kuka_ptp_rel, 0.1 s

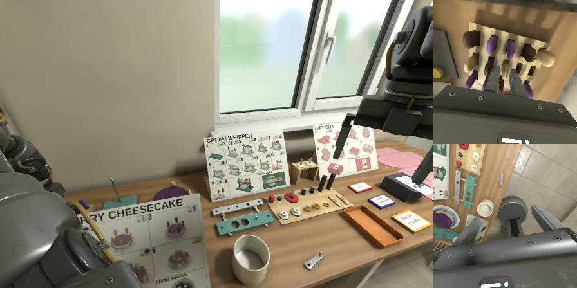R joints 150 -13 -144 73 -28 74 -170, 527 1 1168, 0 0 -100, 0 -100 0, 110. L joints 13 117 -89 85 -16 31 -141, 73 800 810, -1 0 -100, 68 73 0, 22. Torso joints 634. Base. Camera 120 59 1358, 67 57 -47, 64 -77 0

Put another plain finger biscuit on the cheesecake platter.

L: GRIP(9.6)
